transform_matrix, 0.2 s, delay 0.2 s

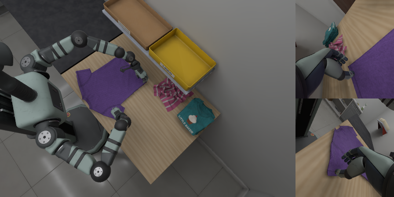R 394 -170 877, -2 2 -100, -23 97 2, 35, tips 13 16 104, 18 64 105, 3 64 105, -11 64 102. L 642 15 878, 4 -1 -100, -49 87 -3, 36, tips 12 -15 105, 17 -64 105, 3 -63 105, -11 -64 102. Base. Camera 434 -453 1963, 17 28 -95, 92 -38 6
right matrix: -0.972 -0.234 -0.015 0.394 -0.234 0.972 0.022 -0.170 0.010 0.025 -1.000 0.877; gripper: 0.035; thumb: 0.013 0.016 0.104; index: 0.018 0.064 0.105; middle: 0.003 0.064 0.105; ring: -0.011 0.064 0.102
left matrix: -0.872 -0.489 0.041 0.642 -0.490 0.872 -0.012 0.015 -0.029 -0.030 -0.999 0.878; gripper: 0.036; thumb: 0.012 -0.015 0.105; index: 0.017 -0.064 0.105; middle: 0.003 -0.063 0.105; ring: -0.011 -0.064 0.102
base: 0.000 0.000 0.000

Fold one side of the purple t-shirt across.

right matrix: -0.972 -0.233 -0.014 0.395 -0.233 0.972 0.023 -0.169 0.008 0.026 -1.000 0.844; gripper: 0.036; index: 0.018 0.063 0.105; middle: 0.003 0.063 0.105; ring: -0.011 0.063 0.102
left matrix: -0.882 -0.469 0.042 0.652 -0.470 0.882 -0.021 0.012 -0.027 -0.038 -0.999 0.844; ring: -0.010 -0.063 0.102
